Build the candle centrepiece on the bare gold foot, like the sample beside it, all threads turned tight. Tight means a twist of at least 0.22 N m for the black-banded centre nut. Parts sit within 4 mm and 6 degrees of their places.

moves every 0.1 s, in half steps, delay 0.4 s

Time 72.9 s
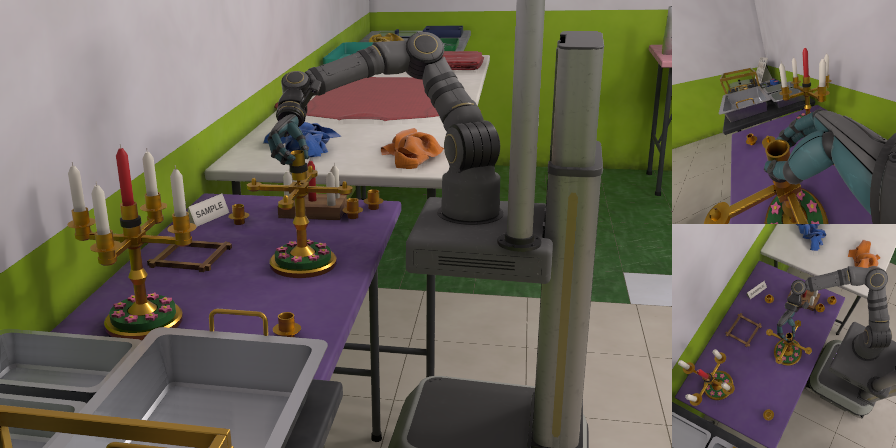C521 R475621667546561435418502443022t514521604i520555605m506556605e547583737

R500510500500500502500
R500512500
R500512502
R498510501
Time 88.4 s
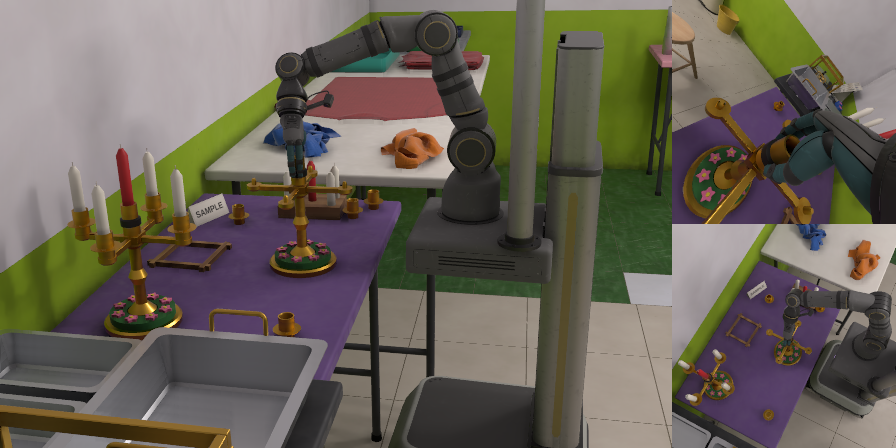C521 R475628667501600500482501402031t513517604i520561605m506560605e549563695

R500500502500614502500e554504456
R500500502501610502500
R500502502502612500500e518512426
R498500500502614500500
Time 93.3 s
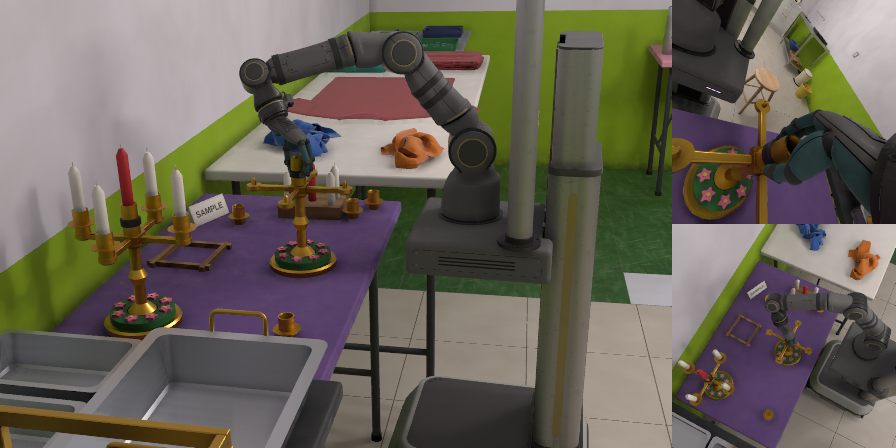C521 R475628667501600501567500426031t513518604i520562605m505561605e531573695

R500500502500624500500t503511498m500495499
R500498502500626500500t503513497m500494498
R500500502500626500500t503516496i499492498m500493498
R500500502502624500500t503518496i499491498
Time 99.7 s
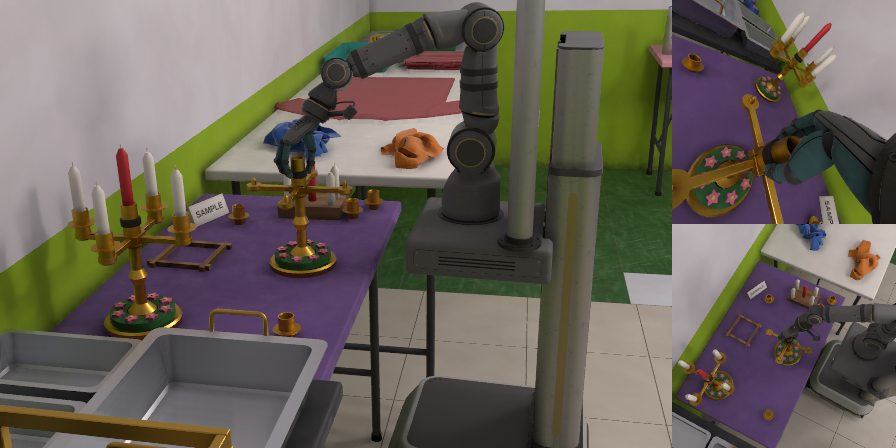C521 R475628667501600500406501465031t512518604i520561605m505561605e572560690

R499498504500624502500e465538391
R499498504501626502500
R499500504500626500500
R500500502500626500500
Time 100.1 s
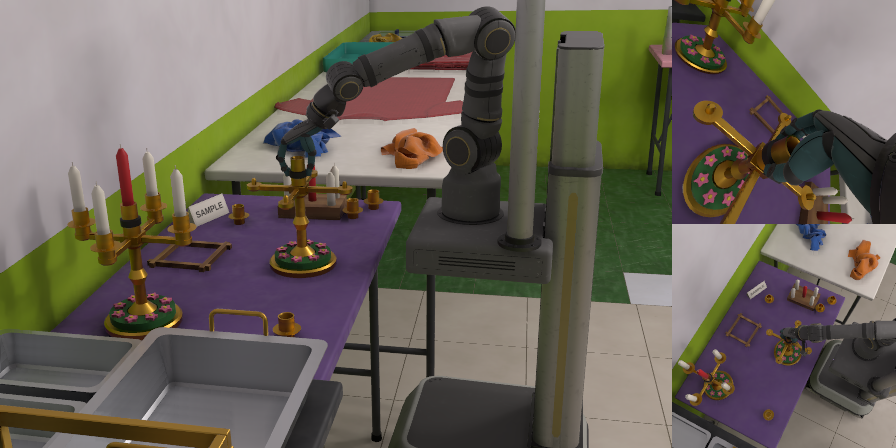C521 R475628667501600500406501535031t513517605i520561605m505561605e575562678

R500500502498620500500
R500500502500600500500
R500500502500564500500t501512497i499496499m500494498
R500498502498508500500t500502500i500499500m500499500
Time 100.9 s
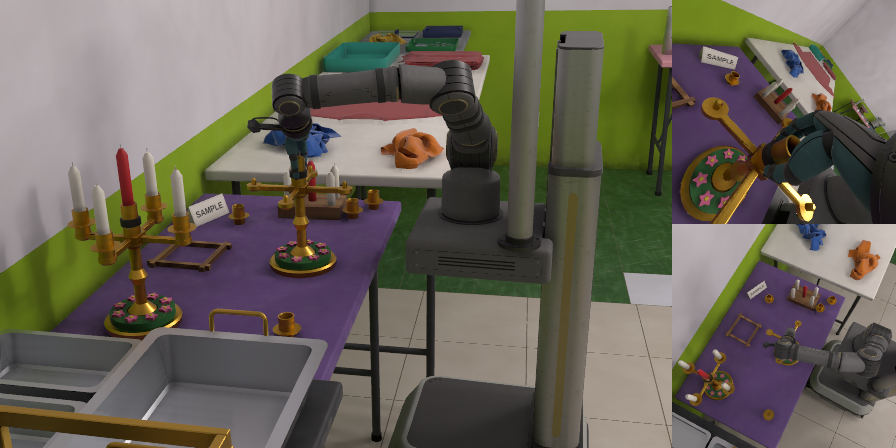C521 R475628667501600501515498599031t512516605i520560605m505560605e552583647

R500498500498374500500t499495500i500506500m500506500
R500502500498374500500
R500504500498376500500t500497500
R500506500500382500500
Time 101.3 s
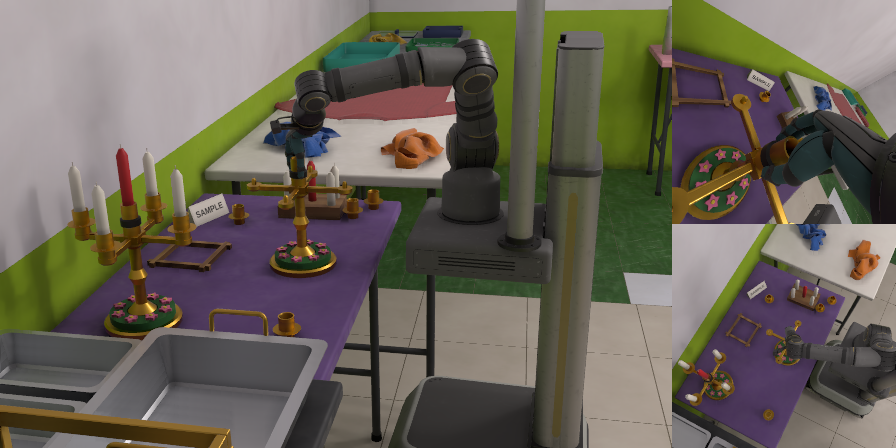C521 R475628667501600501460500591036t513514605i520563605m505563606e563574653

R498502500500388502500t500501500
R498498501500392502500
R497496503500394500500
R499498504500390500500
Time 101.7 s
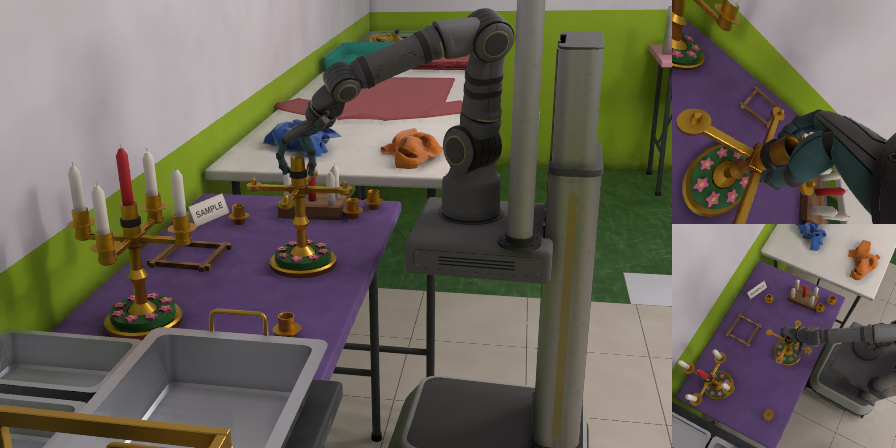C521 R475628667501600500406501534046t513510605i520568605m505568606e574563675

R497498503498384500500
R498498501498380501500
R498498501498376501500
R500498502498374501500
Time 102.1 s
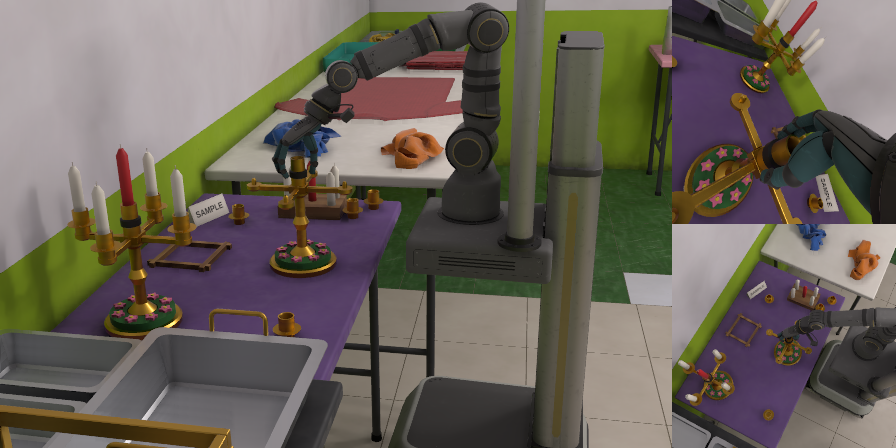C521 R475628667501600501406501466045t513511605i520568605m505568606e574560687

R499500504498374500500
R499500504500374500500t500505500i500494500m500494500
R500500502500374500500t500510500i500490500m500490500
R500500502498384500500t500505499i500497500m500497499
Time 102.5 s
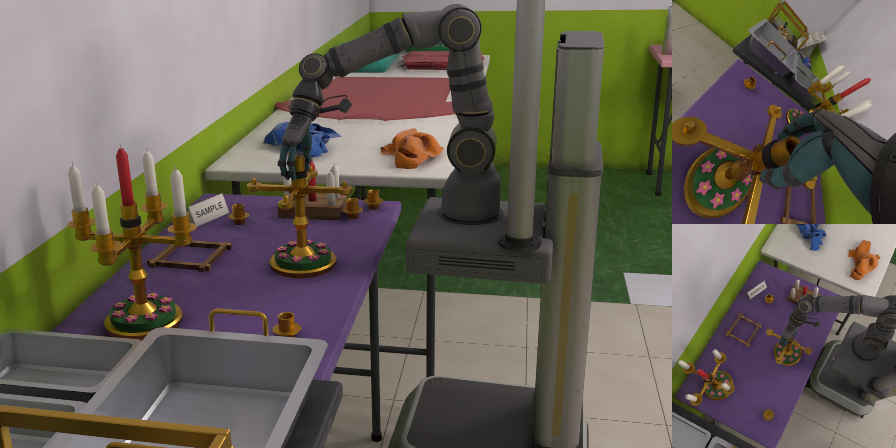C521 R475628667501600501456501410045t513511605i520568605m505568606e561561693

R500500502499404498500t500501500i500499500m500498500e426542492
R500498502500436498500t500505499i500498500m500497499
R502498500500468500500t500512498i499493499m500493498
hold
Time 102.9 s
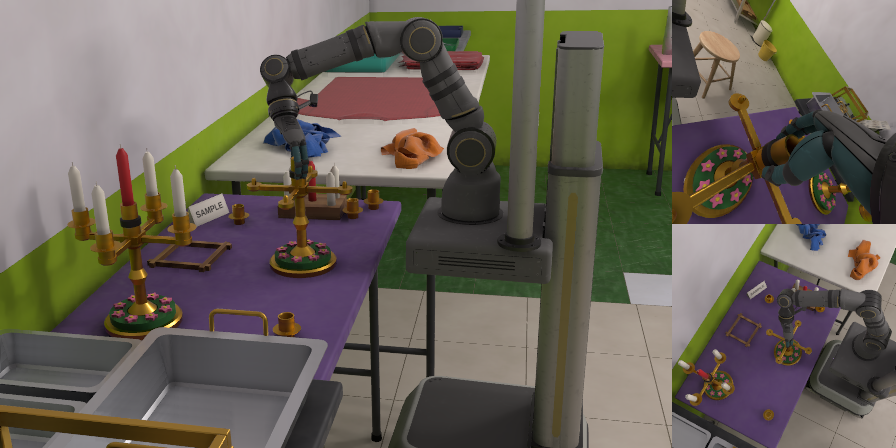C521 R475628667500600501535501406034t513516605i520562605m505562606e542567697

R501498502500498500500t500512498i499493499
Rt501513498m500494499
hold
Rt501513497
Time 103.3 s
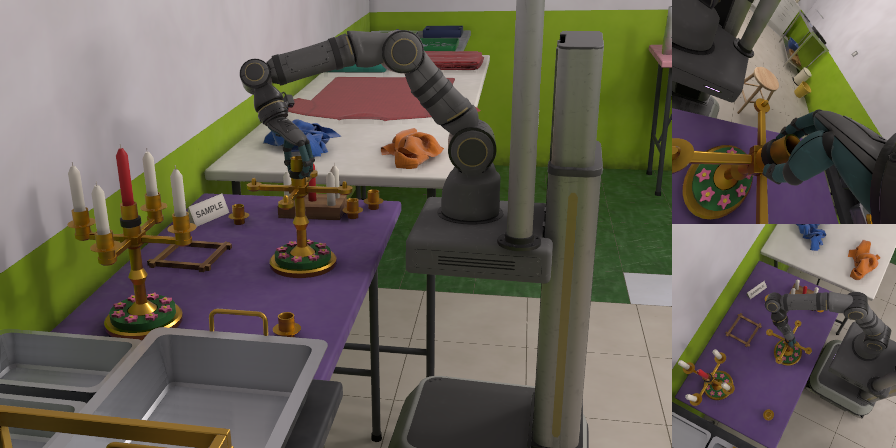C521 R475628667500600500567500426032t513517604i520562605m505561605e531573696

hold
hold
R501498504
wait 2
R501498502500524500500t501515496i499491498m500492497
R501500502500552500500t501517496m500491497
R501500502500586502500t502518495i499490498
R501498502501610502500
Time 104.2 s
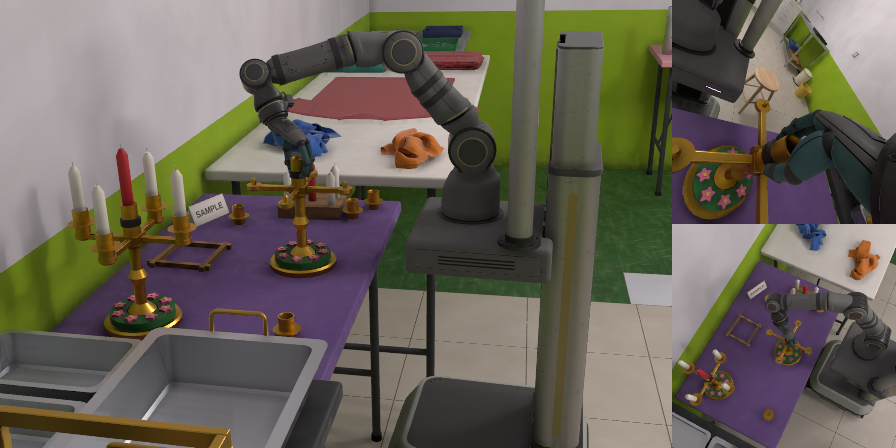C521 R475628667501600500567500426031t513518604i520562606m505561605e531573696

R501498502502624500500i499491498
R501498502500626500500
R501500502500626500500
R501500502500628500500
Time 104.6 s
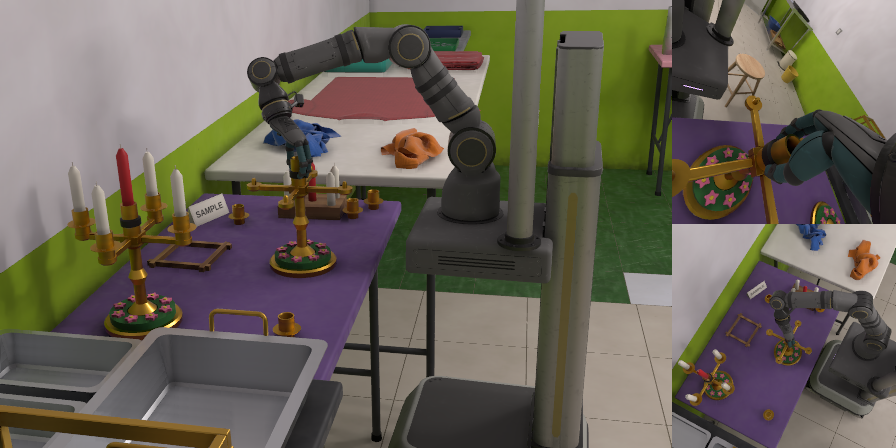C521 R475628667500600500544500410031t511518604i520561605m505561605e537569696

R501500502500626500500
R501500502501622502500t504517496
R500498502501618502500e570502468
R500498502501614502500e552506449
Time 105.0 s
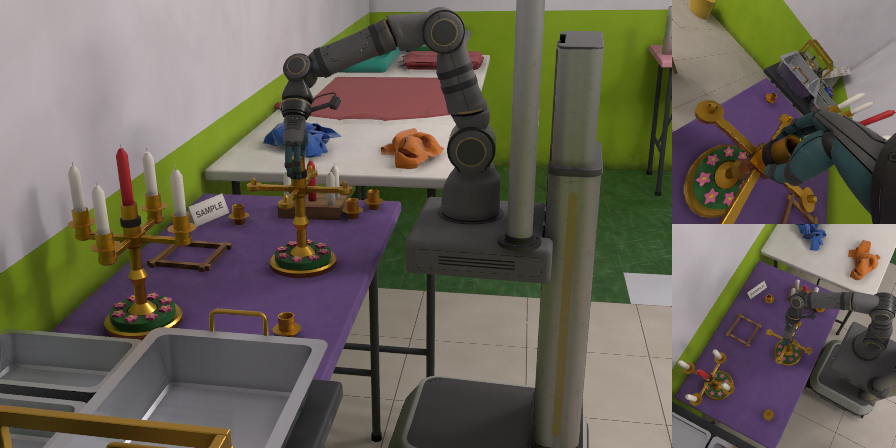C521 R475628667501600501467501405030t511518604i520561605m505561605e556561694

R500498502500612500500
R500500502502610500500e516512428
R500498502502612500500
R500498502501618502500e481524411
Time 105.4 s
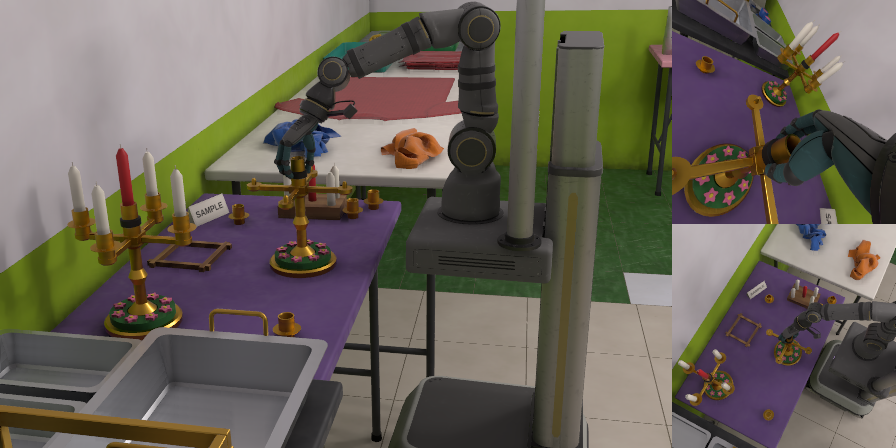C521 R475628667501600501410501456031t512518604i520562605m505561605e572560690

R498496501501624502500
R498498501501626502500
R498498501500626500500
R498500501500626500500
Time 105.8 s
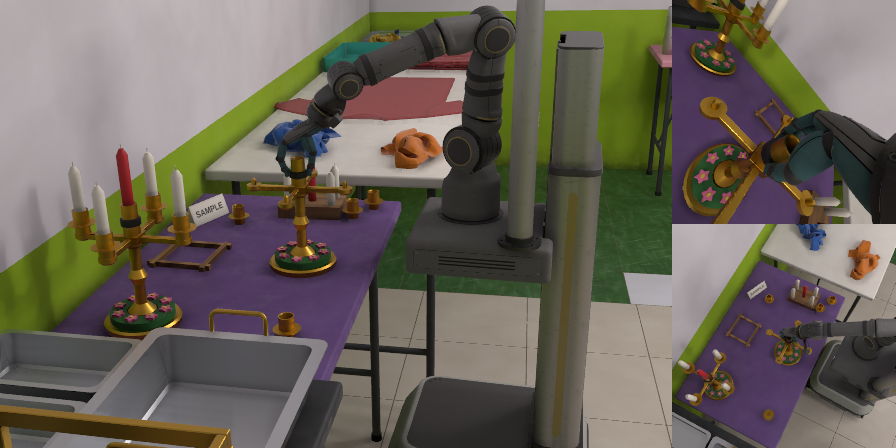C521 R475628667501600500403501526031t513518604i520562605m505561605e575562677

R497500503500620500500
R497500503500600500500
R499498504498564500500t504511498i499495499m500495499
R499498504498508501500t503502500i499500500m500499500
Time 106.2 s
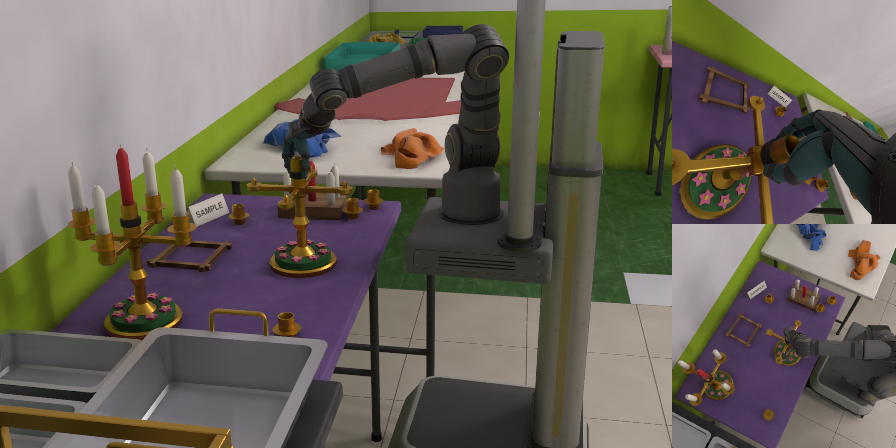C521 R475628667500600501451499587031t513517604i520561605m505560605e567570658

R500496502498464501500t503500500i500502500m500501500
R500496502498448501500t502499500i500503500m500502500
R498498501498450500500t501499500i501503500m500503500
R498498501500456500500t500498500i500503500m500503500
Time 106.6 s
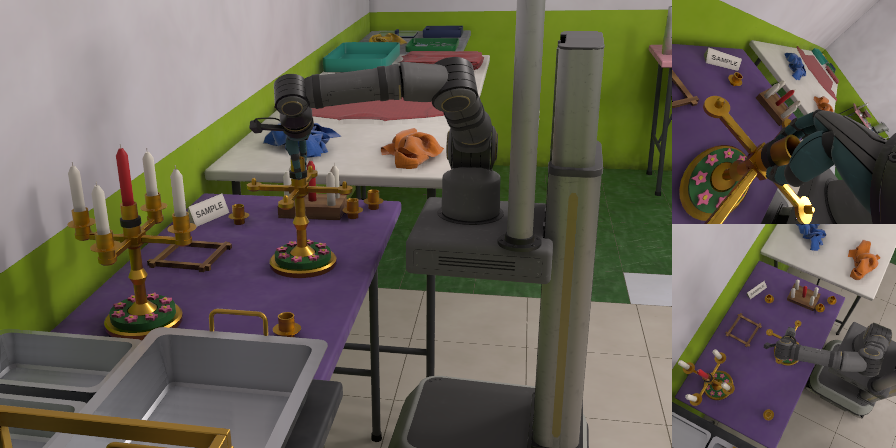C521 R475629667501600501513499599030t509517604i520560605m506560605e552582647

R500498502500456500500t500495500i500505500m500506500e535472527
R500498502500458500500t501495500
R500500502500458500500t501497500m500504500
R500500500500458500500t501500500
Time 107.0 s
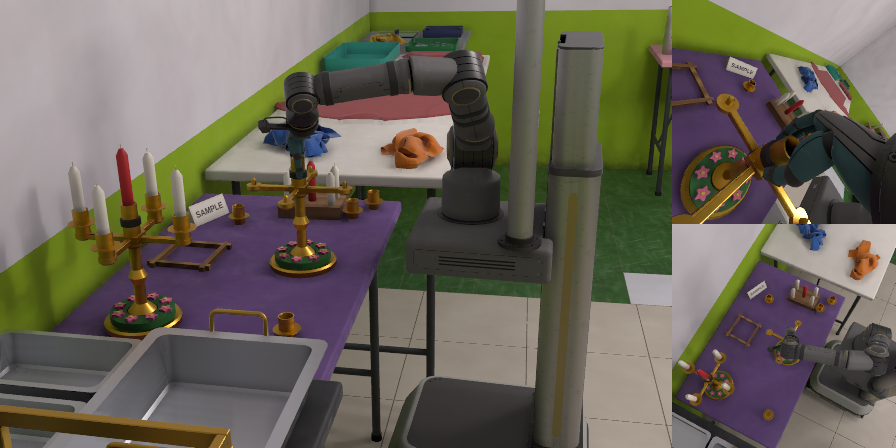C521 R475628667500600500489500599036t512514604i520563605m506562605e559578649

R500500502498458500500
R500498502498458500500
R500498502500458500500
R500500502500458500500
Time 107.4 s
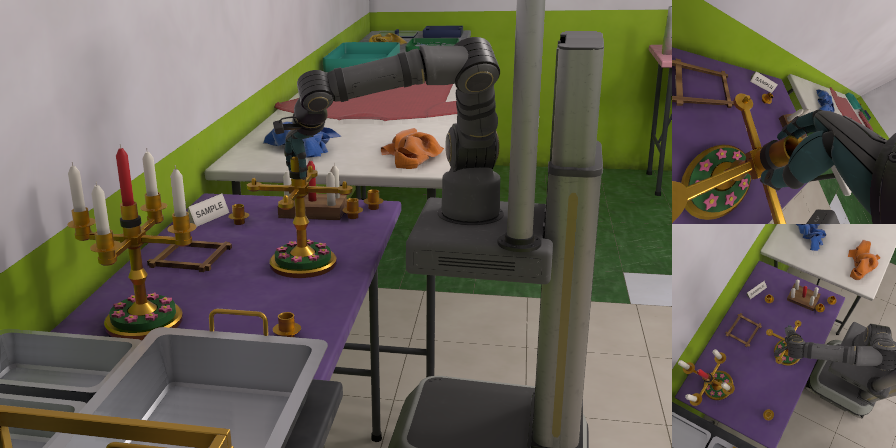C521 R475628667501600501462499592045t512510604i520567605m506567605e565573654

R500498502500446500500
R500498502498418500500
R501500502498394500500
R501504502498384500500
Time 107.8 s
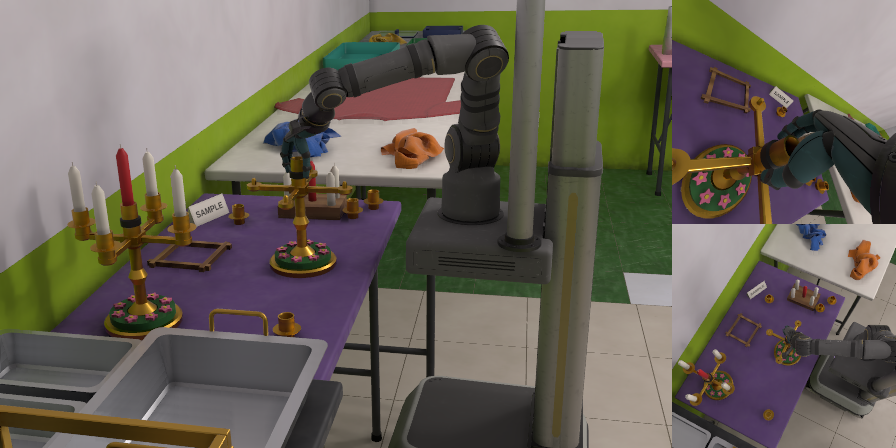C521 R475628667501600501438500579045t513510604i520567605m506568605e569568661

R500504502500388500500
R497500503500404500500
R497498503500422502500
R497498503500452502500
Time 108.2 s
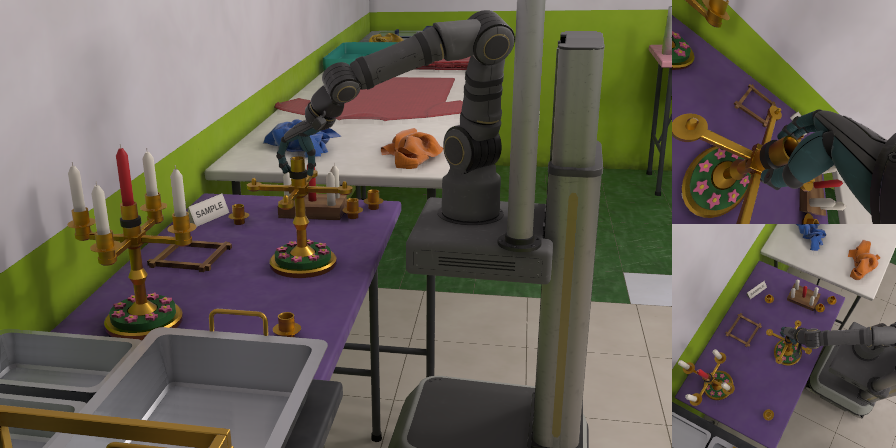C521 R475628667501600500409501541045t513511604i520567605m506568605e574563675

hold
R500498502500494500500
R500498502
hold
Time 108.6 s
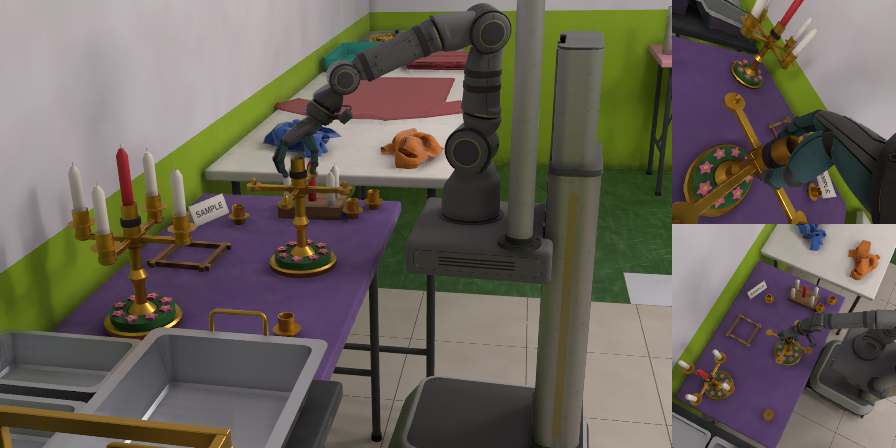C521 R475628667501600500402501479045t513511604i520567605m506568605e574561687

hold
hold
hold
R500500500500506500500t500505500i500495500m500495500
